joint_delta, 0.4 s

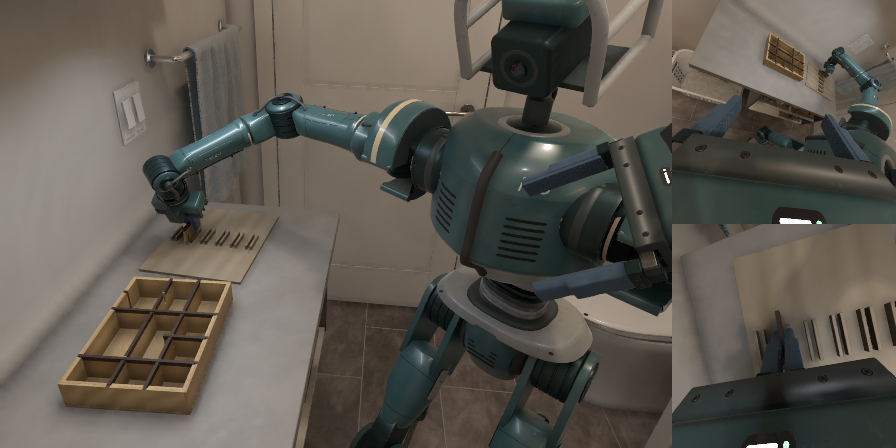R joints 52 89 -71 77 -109 93 133, 265 -683 901, -40 -30 -86, -60 80 0, 4. L joints 74 57 -15 126 -61 89 38, 314 156 1276, 27 -76 -59, -72 -57 41, 110. Torso joints 409. Base. Camera 725 300 1502, -60 -62 -50, -73 68 3

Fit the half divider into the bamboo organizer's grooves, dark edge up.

R537527549535488581473496 B500500500
